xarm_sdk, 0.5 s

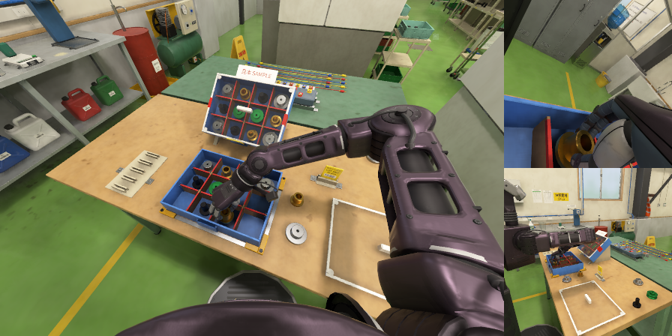R 329 77 58, -2 13 -99, -49 86 12, 25, tips 12 20 104, 20 57 105, 5 57 106, -8 36 47, -18 35 43. Base. Head 0 52. Camera 127 -2 528, 62 0 -79, 0 -100 0
arm.set_servo_cartesian([328.9, 77.0, 58.5, 172.8, 3.0, -150.9])
arm.set_gripper_position(263)
arm.move_thumb(11.8, 19.8, 104.1)
arm.move_index(19.6, 57.3, 105.0)
arm.move_middle(4.8, 57.3, 105.8)
arm.move_ring(-8.3, 36.2, 46.6)
arm.move_little(-18.3, 34.7, 42.6)
base.move(0.0, 0.0, 0.0)
head.move(0.0, 52.0)

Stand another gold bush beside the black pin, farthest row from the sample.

arm.set_servo_cartesian([328.5, 77.0, 37.6, 172.9, 3.1, -150.9])
arm.set_gripper_position(342)
arm.move_thumb(11.7, 15.2, 104.4)
arm.move_index(19.7, 61.4, 105.1)
arm.move_middle(4.9, 61.5, 106.1)
arm.move_ring(-8.4, 36.4, 46.3)
arm.move_little(-17.9, 34.3, 43.0)
base.move(0.1, 0.0, 0.0)
head.move(0.0, 51.8)
